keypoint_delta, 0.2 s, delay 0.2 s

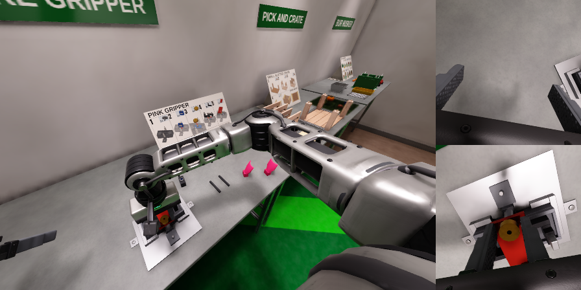R -159 442 208, 0 100 0, -86 0 -52, 32. L -426 349 121, -6 81 58, 100 0 9, 110. Base. Camera 524, 0 61 79, 100 0 0

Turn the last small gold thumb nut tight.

R500500500463499525537499476 L500500500 B500500500
